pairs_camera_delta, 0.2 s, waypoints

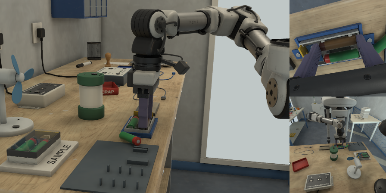R 2 52 816, -3 97 25, -16 25 -96, 64. Camera 291, 3 -97 -25

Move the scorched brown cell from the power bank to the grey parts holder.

position x=+0 y=+4 z=+1 rotation rx=-0.3 ry=+0.0 rz=-0.2 grip=-10
